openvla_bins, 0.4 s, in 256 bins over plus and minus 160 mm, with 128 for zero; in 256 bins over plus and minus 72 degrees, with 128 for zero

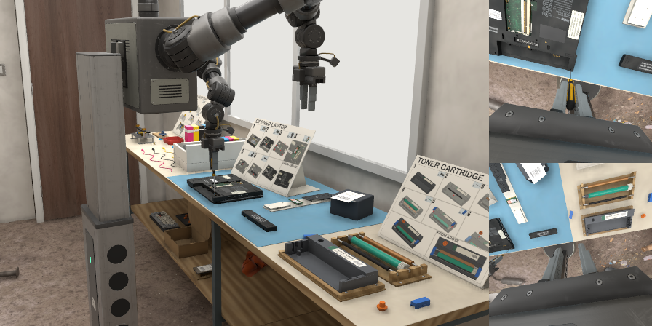R 195 -176 1616, 0 97 24, 48 21 -85, 30. L -119 14 2033, 0 97 25, 44 22 -87, 14. Base. Camera 1457, 0 -97 -24

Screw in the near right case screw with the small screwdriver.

128 128 128 128 128 128 69 129 128 130 128 202 147 0 128 128 128
